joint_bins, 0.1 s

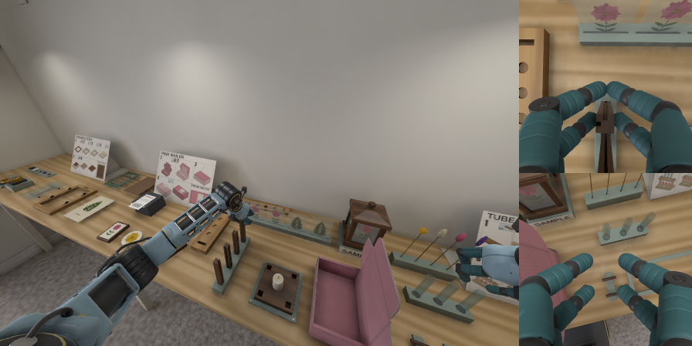R joints 62 73 -50 118 -114 89 -37, 507 -341 1140, 45 -11 -88, -24 -97 0, 23, tips 19 -19 131, 19 20 131, -19 20 131, -19 -20 131. L joints 42 37 -36 83 -140 78 -67, 626 290 976, 44 0 -90, -1 -100 -1, 0, tips 19 8 129, 19 -6 128, -19 -15 130, -19 15 130. Torso joints 797. Base. Head 21 30. Camera 139 31 1522, 81 31 -51, 35 -94 0

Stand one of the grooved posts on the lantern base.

128 128 128 128 128 128 128 54 128 128 128 128 128 128 128 128 128 128 128 128 131 129 129 132 130 134 129 1 128 129 129 128 127 129 128 127 129 128 129 129 128 128 128 128 128 128
